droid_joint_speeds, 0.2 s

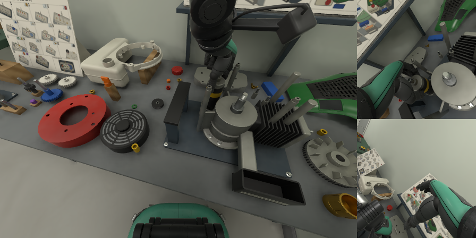R joints -39 125 120 113 88 -81 42, 471 -114 458, 45 21 -87, 79 37 49, 96, tips 15 -12 123, 21 106 124, 4 106 125, -13 107 122, -28 104 102. L joints 142 17 -106 105 89 -55 58, 503 -106 145, -1 1 -100, -82 57 1, 40, tips 15 -18 124, 24 -73 125, 6 -73 125, -10 -43 56, -22 -41 51. Torso joints 107. Base. Head 0 35. Camera 224 0 361, 58 0 -81, 0 -100 0

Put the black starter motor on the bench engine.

[0.00, 0.00, 0.00, 0.00, 0.00, 0.00, 0.00, 0.00, 0.000, 0.000, 0.000, 0.000, 0.000, 0.000, 0.000, 0.000, 0.000, 0.000, 0.000, 0.000, 0.000, 0.000, 0.000, -0.03, -0.03, -0.02, 0.03, -0.07, 0.03, 0.07, 0.74, 0.000, 0.000, 0.000, 0.000, 0.000, 0.000, 0.000, 0.000, 0.000, 0.000, 0.000, 0.000, 0.000, 0.000, 0.000, 0.000, 0.000, 0.000, 0.00, 0.00, 0.00]
